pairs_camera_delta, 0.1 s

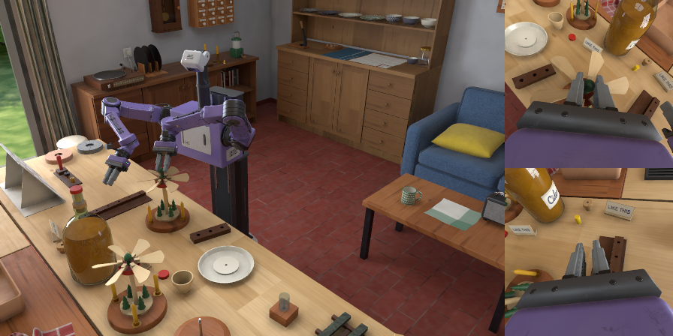R -642 62 1894, -34 86 -37, -90 -19 39, 17. L -387 5 1812, -11 91 -39, -99 -6 13, 22. Base. Camera 1852, -1 -88 -47

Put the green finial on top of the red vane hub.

R: position x=+0 y=+0 z=+0 | L: position x=+1 y=+5 z=+3 grip=-5 | base forward=+0 left=+0 turn_left=+0.0
